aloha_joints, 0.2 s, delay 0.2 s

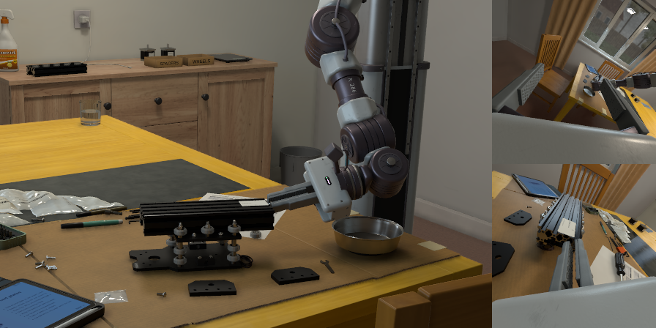R joints 28 37 -66 45 3 -96 -81, 376 -617 87, -24 -94 -22, -81 7 59, 7. L joints 55 47 -77 83 -6 37 -107, 603 88 359, 29 -95 -7, -93 -30 23, 104. Torso joints 785. Camera 1568 -1296 521, -85 45 -26, 46 89 3
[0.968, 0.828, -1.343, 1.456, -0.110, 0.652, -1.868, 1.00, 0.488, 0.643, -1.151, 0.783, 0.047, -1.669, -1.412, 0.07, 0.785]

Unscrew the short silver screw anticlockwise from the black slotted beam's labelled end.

[0.967, 0.829, -1.343, 1.457, -0.109, 0.652, -1.869, 1.00, 0.534, 0.640, -1.106, 0.749, -0.423, -1.652, -1.937, 0.06, 0.785]
